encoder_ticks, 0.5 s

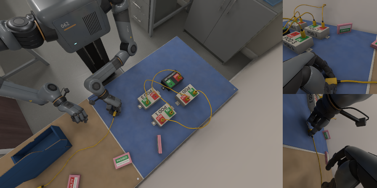R joints 88 109 -147 133 -62 -41 103, 430 -302 75, 59 -30 -75, 70 64 30, 16, tips 16 24 123, 25 69 125, 6 43 75, -13 40 66. L joints 27 0 -66 91 -16 -97 136, 490 -131 13, 35 -41 -84, -59 -79 14, 1, tips 17 -33 122, 25 -58 123, 6 -44 71, -13 -40 63. Torso joints 623. Base. Camera 714 -88 800, -27 20 -94, 61 80 -1
3053,3292,373,3563,1342,1585,3220,16,16,24,123,25,69,125,6,43,75,-13,40,66,2360,2048,1296,3081,1861,945,3600,1,17,-33,122,25,-58,123,6,-44,71,-13,-40,63,623,0,0,2048

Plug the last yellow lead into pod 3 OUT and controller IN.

3053,3294,373,3564,1342,1586,3219,16,16,24,123,26,68,125,6,43,75,-13,40,66,2379,2046,1308,3115,1875,901,3581,0,20,-52,116,23,-43,117,6,-44,66,-13,-41,58,623,0,0,2048
